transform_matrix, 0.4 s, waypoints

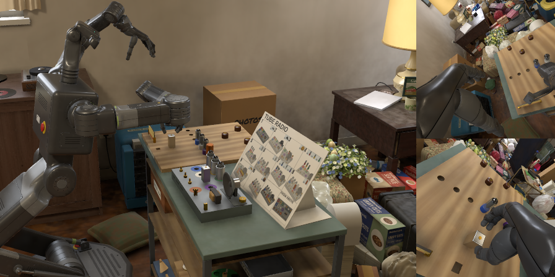R 499 35 99, 0 0 -100, 99 -17 0, 40, tips 15 19 124, 23 74 125, 7 74 125, -10 40 66, -21 39 59. L 434 194 403, 0 0 -100, -100 0 0, 96, tips 15 12 123, 21 -106 124, 4 -106 125, -13 -107 122, -28 -104 102. Base. Camera -415 -1997 1006, 44 81 -39, 88 -47 1
right matrix: 0.167 0.986 0.001 0.499 0.986 -0.167 -0.003 0.035 -0.002 0.002 -1.000 0.099; gripper: 0.040; thumb: 0.015 0.019 0.124; index: 0.023 0.074 0.125; middle: 0.007 0.074 0.125; ring: -0.010 0.040 0.066; little: -0.021 0.039 0.059
left matrix: -0.001 -1.000 -0.002 0.434 -1.000 0.001 -0.002 0.194 0.002 0.002 -1.000 0.403; gripper: 0.096; thumb: 0.015 0.012 0.123; index: 0.021 -0.106 0.124; middle: 0.004 -0.106 0.125; ring: -0.013 -0.107 0.122; little: -0.028 -0.104 0.102
base: 0.000 0.000 0.000

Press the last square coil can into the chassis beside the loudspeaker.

right matrix: 0.167 0.986 0.001 0.499 0.986 -0.167 -0.002 0.033 -0.002 0.002 -1.000 0.099; ring: -0.010 0.041 0.066; little: -0.022 0.039 0.059
left matrix: -0.001 -1.000 -0.002 0.434 -1.000 0.001 0.000 0.194 0.000 0.002 -1.000 0.403
